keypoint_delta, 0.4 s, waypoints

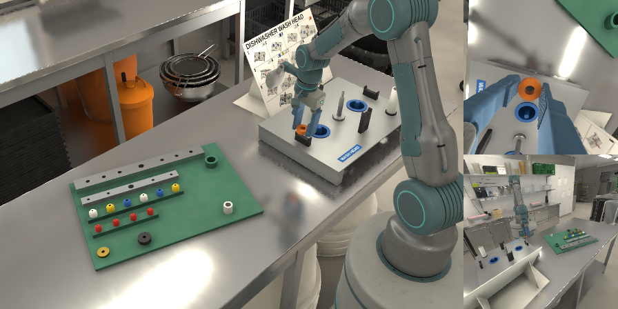R 213 889 1204, -6 100 5, -69 -8 71, 38. Base. Camera 1041, 0 64 77, 100 -1 0

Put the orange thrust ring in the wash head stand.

R590449601475497528527503474
